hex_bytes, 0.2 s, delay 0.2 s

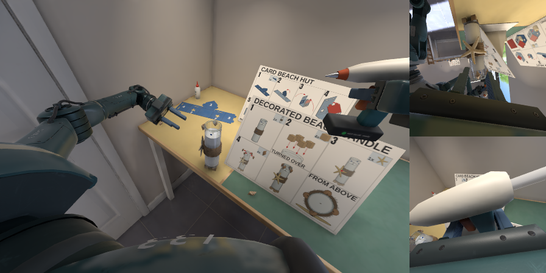R 353 172 310, 17 42 89, 98 -1 -19, 56. L -95 391 497, 85 30 -43, 52 -36 77, 36. Base. Camera 568, 0 69 73, 100 0 0

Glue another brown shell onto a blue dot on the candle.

80080080080080080083598F80171E914A2C9829E1800800800
